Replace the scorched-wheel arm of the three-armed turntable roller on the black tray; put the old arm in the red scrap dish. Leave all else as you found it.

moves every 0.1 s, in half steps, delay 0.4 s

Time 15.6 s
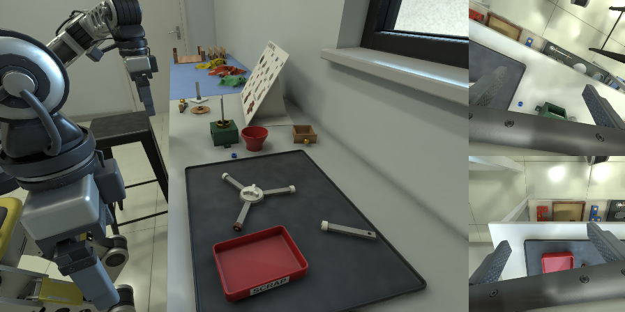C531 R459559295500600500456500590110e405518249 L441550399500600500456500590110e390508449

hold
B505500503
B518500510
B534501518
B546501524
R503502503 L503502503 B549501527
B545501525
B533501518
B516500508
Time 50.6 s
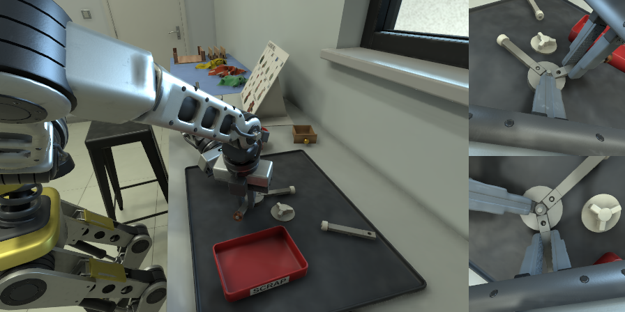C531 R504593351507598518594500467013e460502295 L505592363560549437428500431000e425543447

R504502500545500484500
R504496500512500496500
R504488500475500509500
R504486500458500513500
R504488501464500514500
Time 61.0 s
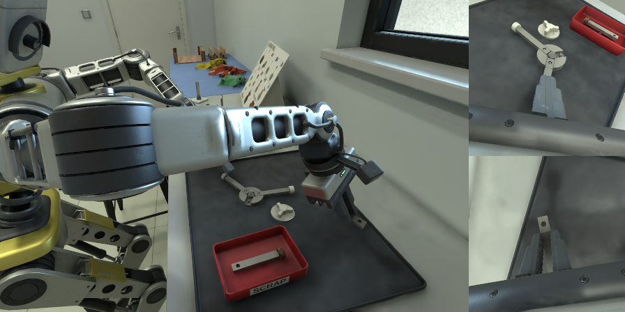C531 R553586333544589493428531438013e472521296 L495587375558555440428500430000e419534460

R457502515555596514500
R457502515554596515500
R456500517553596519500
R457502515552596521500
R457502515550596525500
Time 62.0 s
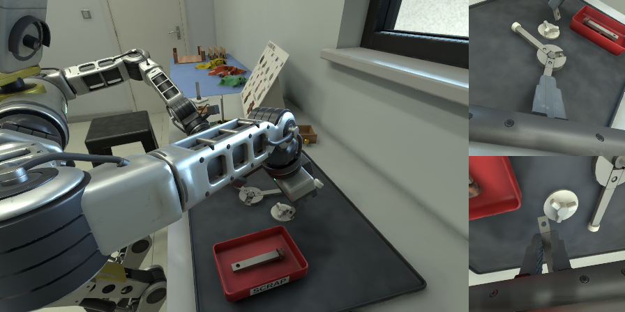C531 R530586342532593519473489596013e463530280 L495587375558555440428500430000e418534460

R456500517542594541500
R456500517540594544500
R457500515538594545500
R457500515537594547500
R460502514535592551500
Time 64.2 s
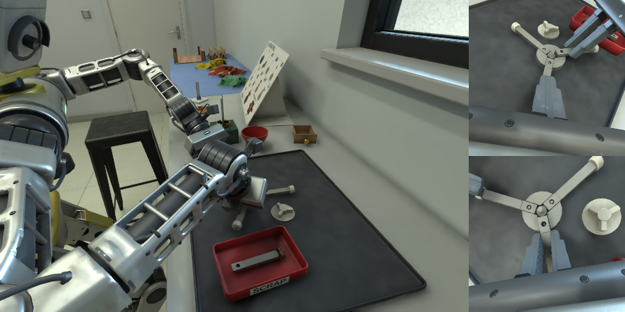C531 R504594351518586548594500465013e449554268 L495587375558555440428500430000e418534460

hold
R499540497
hold
R499540497493500506500
hold
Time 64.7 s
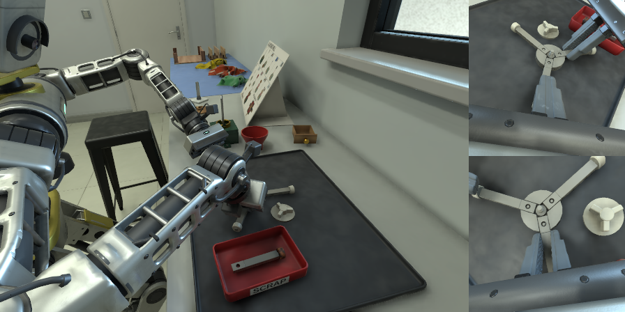C531 R504595351519585549594499466013e449555268 L495587375558554440428500430000e419534460

hold
R499518497
R499498497
R499494497
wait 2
R500498500
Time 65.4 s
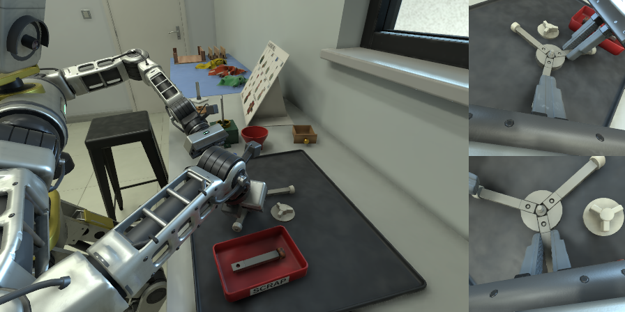C531 R504595351519585549594499466013e449555268 L495587375558554440428500430000e418535460

hold
R500502500
R500506500500500500519
R500506500
hold
hold
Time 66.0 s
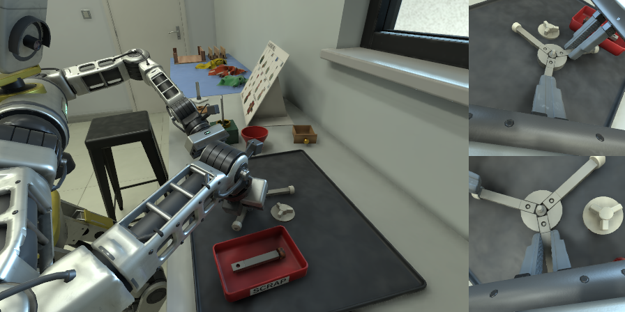C531 R504594351517587547594500466013e450554269 L495587375558555440428500430000e418534460

R500496500
R504470500
R506448500499494497500
R509458499489460480503
R512482498477424465505
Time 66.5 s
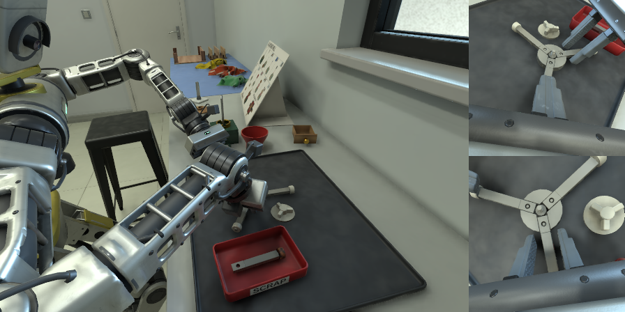C531 R504595351517587547594500466032e450554269 L495587375558555440428500430000e418534460

R514498497472408458500
R517500496472402458500
R517502496473400461500
R517502496475400462505
R517502496476398464500e520470519
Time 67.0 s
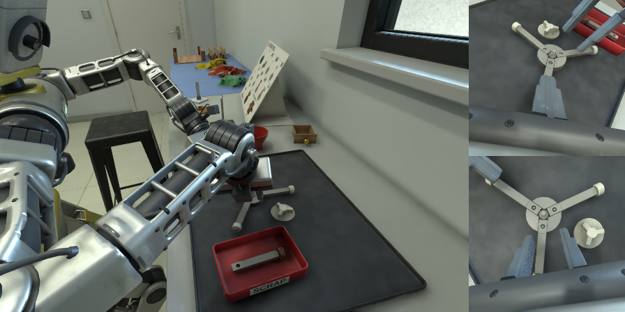C531 R506587351515589543598482503037e453548270 L495587375558555440428500430000e418534460

R519502497475396466500
R519504497475396471500
R519502497477396471504
R517500496478396474500
R517500496477394476500
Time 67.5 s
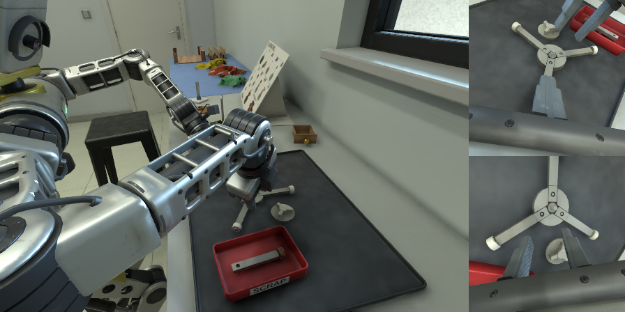C531 R511587350512594533544465583042e458538274 L495587375558555440428500430000e418534460

R519502497479394478500
R519502497480392481505
R517502496481392484500e518490525
R517500496482392486500e518494525
R519500497483392489500
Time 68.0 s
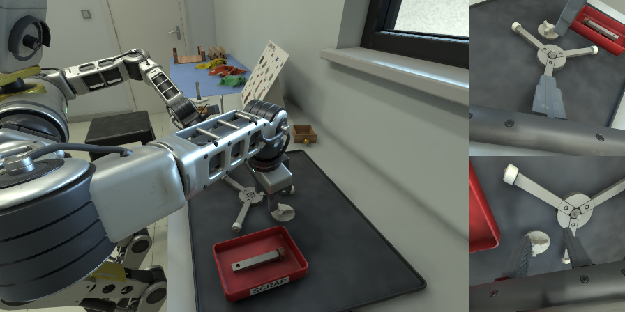C531 R516588349508597522449485584046e464529281 L495587375558555440428500430000e418534460

R519500497485390490505
R519500497486390492500
R519500497484390496500
R517502496486390498500
R516502498489398500500
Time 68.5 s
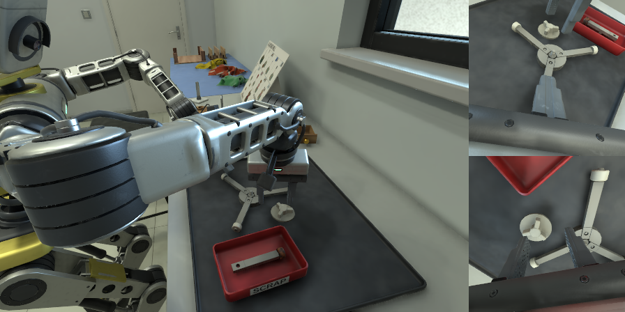C531 R521588348504599511400503502056e469525289 L495587375558555440428500430000e418534460

R510500497494436500500
R504500500496476499503
hold
R500500500500500500500
hold
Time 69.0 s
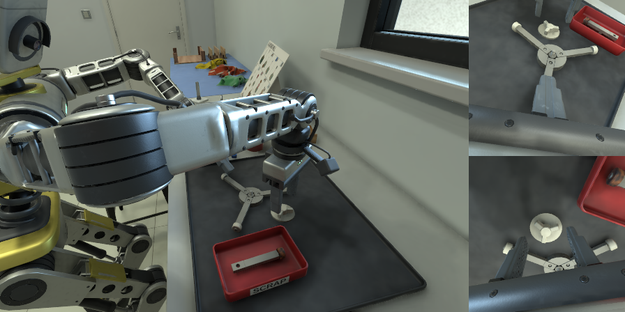C531 R525588347500600501441501420056e473523296 L495587375558555440428500430000e418534460

hold
R494516498500504500500
R490534498500506500500e499500497
R492540499e502496505
R497532501e502498505
R500520500
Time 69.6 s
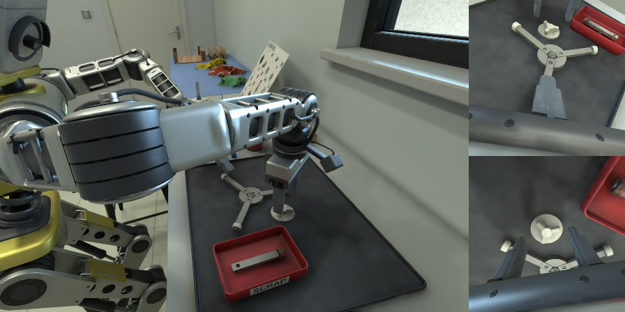C531 R525588347500600500444500417059e474523297 L495587375558555440428500430000e418534460

hold
hold
R500498500500500500460
R500498500500500500460
R500500500500500500460
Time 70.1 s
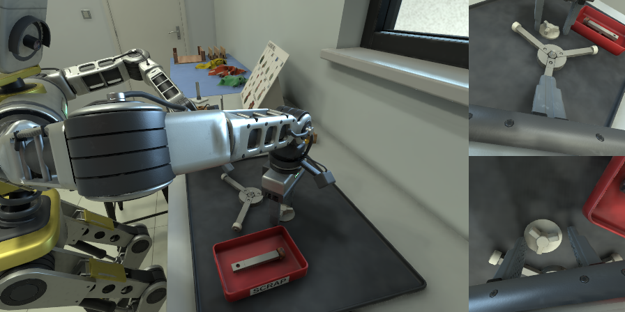C531 R524596347500600500442500418059e474523297 L495587375558555440428500430000e418534460

R500500500500500500468
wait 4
R500470500 L499512502
R497446503500496500500 L499524504
R487452512500470500500 L499526504
R475476518500442500500 L499522502
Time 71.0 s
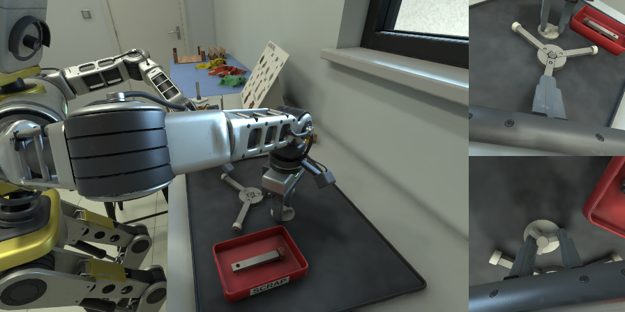C531 R524596347500600500442500418031e474523297 L495587375558555440428500430000e418534460

R469492524500424500500 L500522500
R463500528500414500500 L500520500
R461506532499408502500 L499522502
R463508533499408502500 L499522502
R463506533500408500500
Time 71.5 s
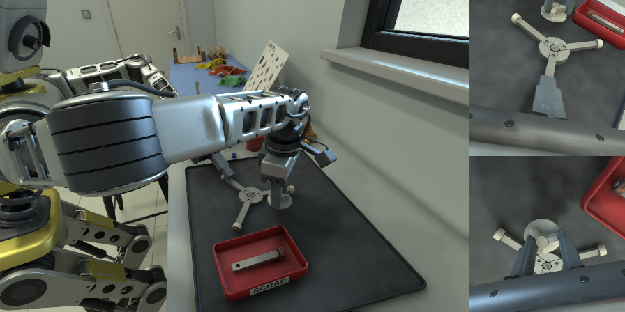C531 R521587349500600500461500408031e472521296 L495592376558554440428500430000e419539461

R466504530502414501500
R480504518502446501500
hold
hold
R502500501
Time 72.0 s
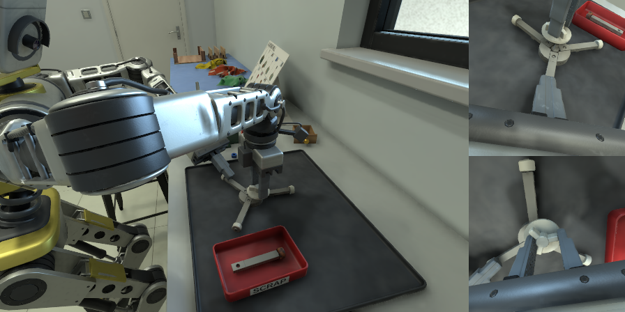C531 R511588357500600500542500409031e473521297 L495592376559552439428500431000e419541462

hold
hold
hold
hold
hold
R503504499
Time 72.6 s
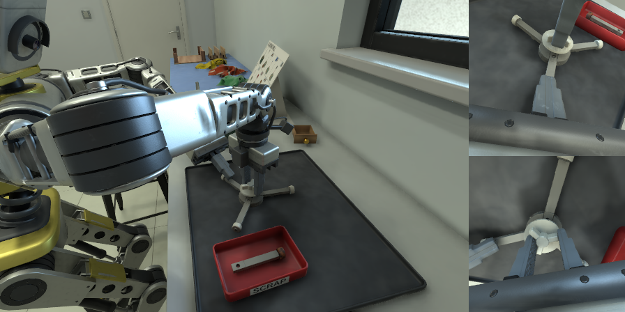C531 R508588359500600501562501422031e473521297 L495592376559552439428500431000e419541462

R503510497
R503516497
R503518499
hold
hold
R502502501
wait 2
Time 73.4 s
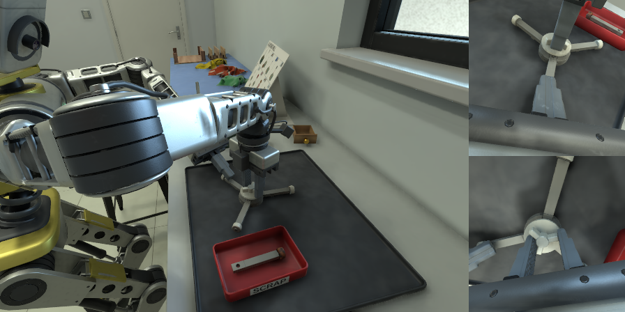C531 R508591359500600501562501422031e473521297 L495592376559552439428500431000e419541462

hold
R500502500500548500500
R498502499500598500500e497498497
R496502499500618500500
R496502499500620500500
R497502501500622500500
R497502501499622502500
R499502502499620502500
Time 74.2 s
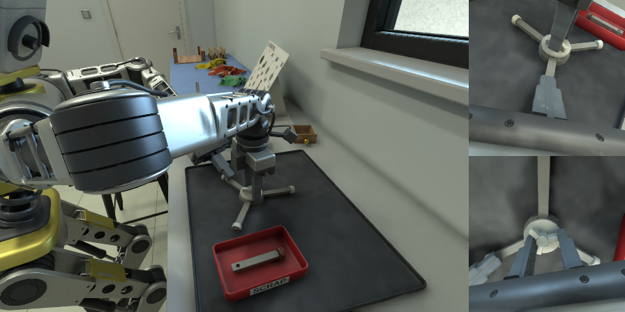C531 R508591359500600500532500405031e473521297 L495592376559552439428500431000e418541462

R499502502500620500500
R501502503500620500500
R501502503499622502500
R503502503499622502500e499488508
R503502503500620500500
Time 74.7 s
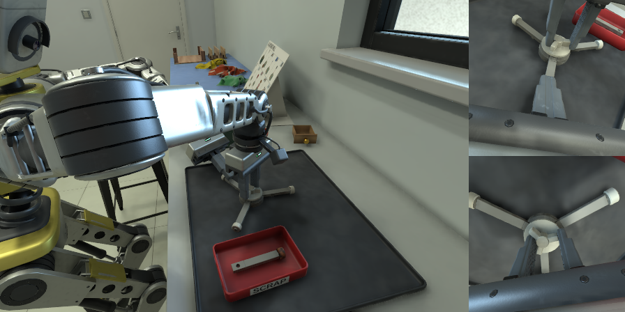C531 R506591359500600500429500429031e472517299 L495592376559552439428500431000e418541462

R504502501500620500500
R506502502499622502500
R506502502502622501500
R506502500502620501500
R506502500499620502500
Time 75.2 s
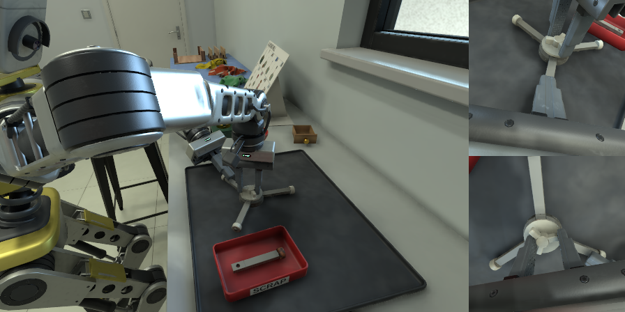C531 R506591361500600500405500532031e472513302 L495592376559552439428500431000e418541462

R509502499499622502500
R507502499500622500500e498492506
R507502499500620500500e501504496
R505502498502620501500e501502498
R505502498502616501500e498500499
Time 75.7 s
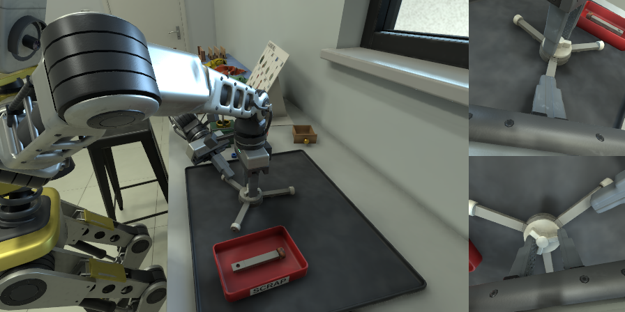C531 R507592361500600500487500599031e471508306 L495592376559552439428500431000e419541462

R503502497502596501500e500502496
R503502499500574500527
R503502499500542500500
hold
hold
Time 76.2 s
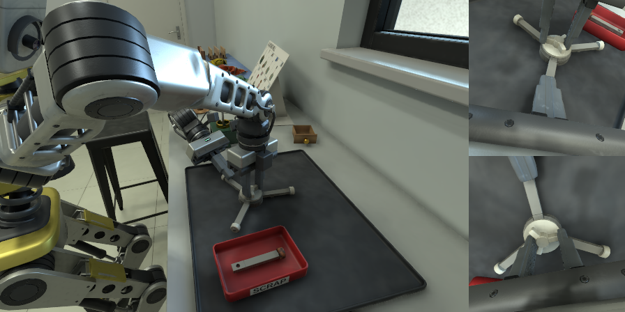C531 R508592361500600500583500556031e471507307 L495592376559552439428500431000e419541462

R500502500502492501500
R496500500500450500500
R492500499500406500500
R496502499500384500500
R501504498500380500500
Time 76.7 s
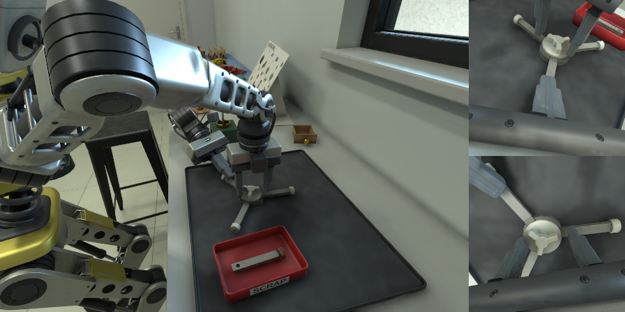C531 R509592360500600500597500525058e470506308 L495592376559552439428500431000e419541462

R502502501500380500500
R500502500500380500500
R500502500500380500500
R502502501500380500500
R502502501500380500500
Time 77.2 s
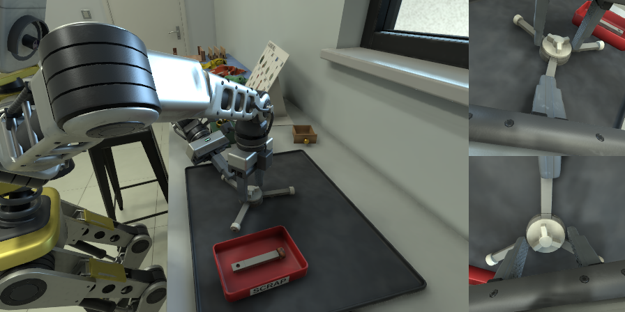C531 R508592360500600500550500587058e471510303 L495592376559552439428500431000e419541462

R503502499500380500500
R503502499500378500500
R502500501500378500500
R502502501500380500500
R500502500500380500500
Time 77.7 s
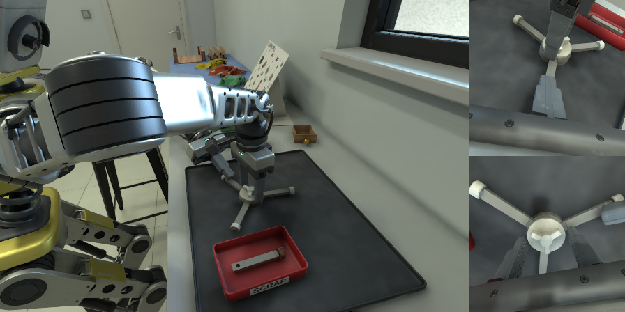C531 R507592360500600500445500583058e472515301 L495592376559552439428500431000e419541462

R500502500500380500500e503518493
R502502501500380500500
R503502499500380500500
R503500499500384500500
R500500496500402500500e497496497
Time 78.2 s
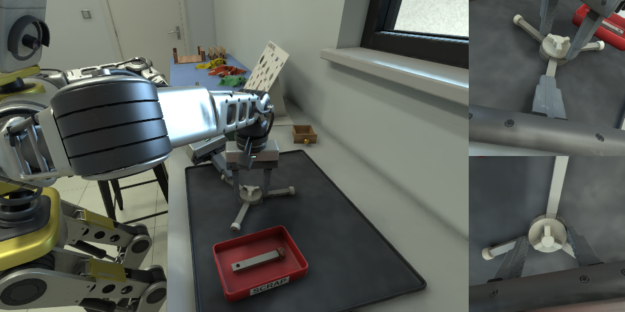C531 R507592360500600500401500487058e473519299 L495592376559552439428500431000e419541462

R499502491500428500460
R500502494500460500460
R501502498500486500462
hold
hold
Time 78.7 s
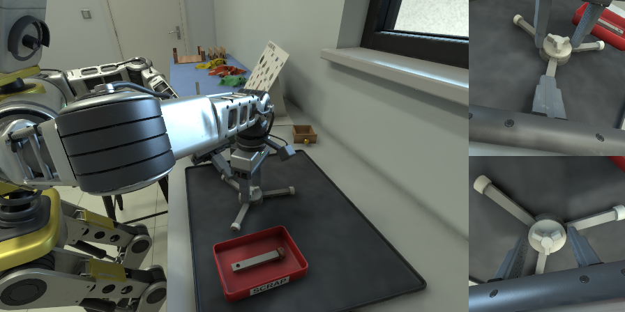C531 R507592360500600500462500408058e473521298 L495592376559552439428500431000e419541462

hold
R500502500500550500500
R499502502500598500500
R499502502500616500500
R499502504500616500500
R500502504500618500500
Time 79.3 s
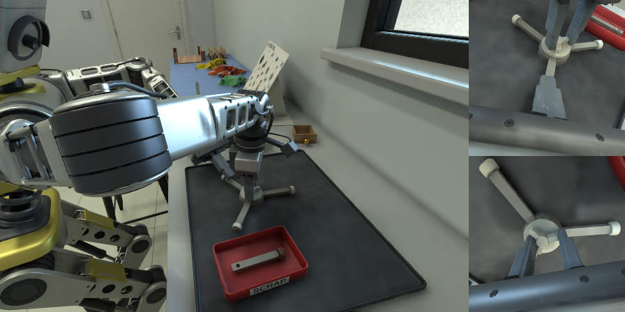C531 R507592359500600500479500402031e473521297 L495592376559552439428500431000e419541462

R501502503500618500500
R501502503500618500500
R503502503499618502500
R503502503499620502500
R506502502500620500500
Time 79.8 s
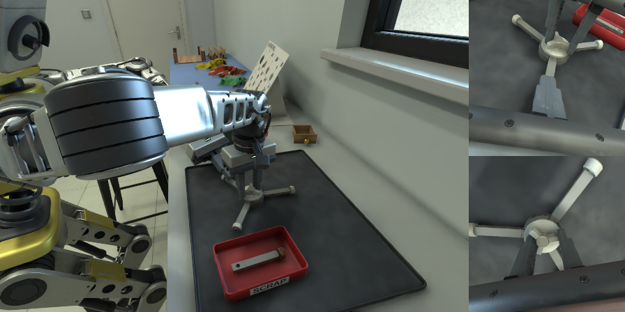C531 R506592360500600500406500465031e473517299 L495592376559552439428500431000e419541462

R506502502500618500500
R506502500499618502500
R506502500499618502500
R506502500500618500500
R507502499500618500500
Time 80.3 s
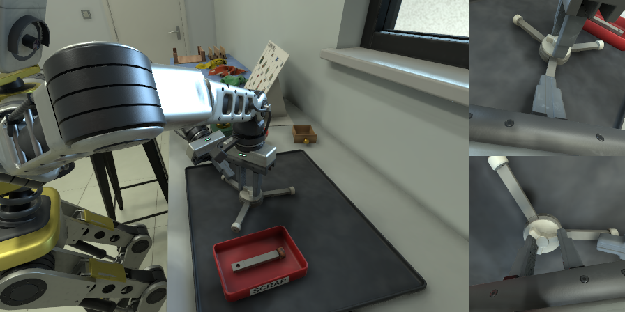C531 R506592361500600500426500567031e472512302 L495592376559552439428500431000e419541462

R505502498502618501500e496490509
R505502498502618501500e499500497
R503502497502618501500e499500497
R503502497501618503500e499500497
R503502497501614503500
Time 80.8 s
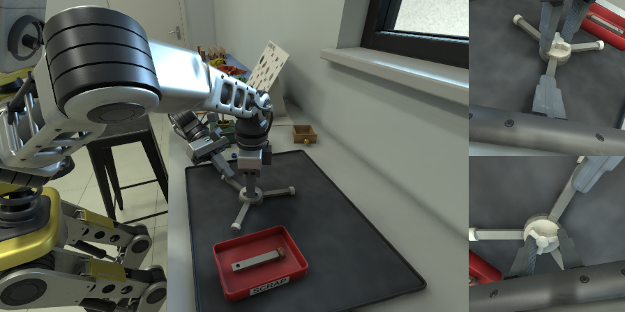C531 R508592361500600500525500597031e471507307 L495592376559552439428500431000e419541462

R501502496500592500500
R501502498500564500527
R502502501502534501500
hold
hold
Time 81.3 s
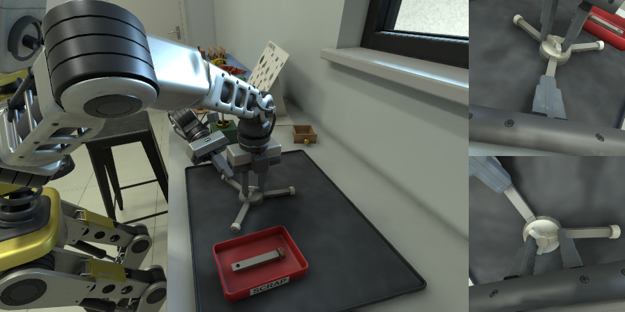C531 R509592360500600500597500524031e470506308 L495592376559552439428500431000e419541462

hold
hold
R496500500500450500500
R491500501500400500500
R494502500500382500500
R500504500500380500500
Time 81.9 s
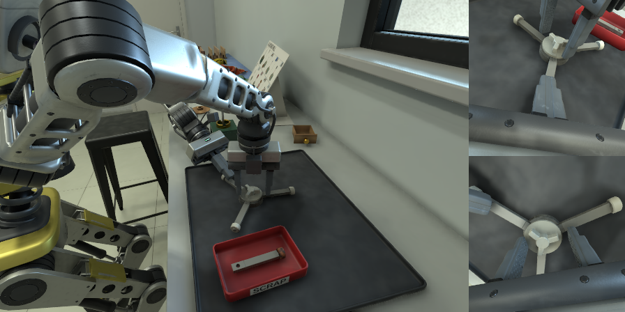C531 R509592360500600501600500494058e469504309 L495592376559552439428500431000e418541462

R502502501500380500500
R501502498500380500500
R501502498500380500500
R502502501500380500500
R502500501500380500500
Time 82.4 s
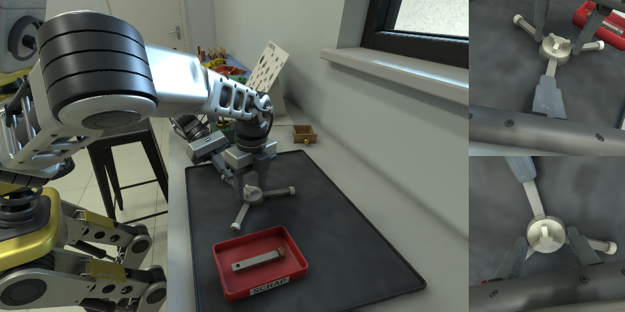C531 R507592360500600501574500567058e471509305 L495592376559552439428500431000e419541462

R502502501500380500500
R502502501500380500500
R502502501500380500500
R501502498500380500500
R502502501500380500500
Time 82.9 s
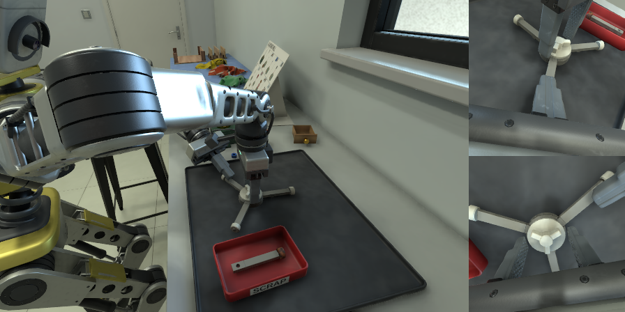C531 R507592360500600500473500596058e472514301 L495592376559552439428500431000e418541462

R502502501500378500500
R502500501500378500500
R500502500500380500500
R502502501500380500500e503518493
R502502501500380500500
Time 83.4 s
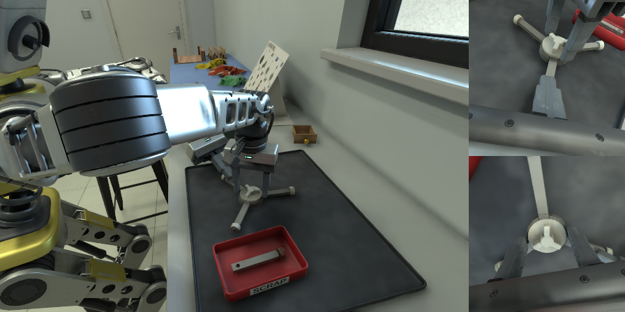C531 R507592360500600500402500518058e473518300 L495592376559552439428500431000e418541462

R503502499502380501500e498498499
R503502499502380501500
R502500501501380498500
R499502504500386500500
R496502509500398500460
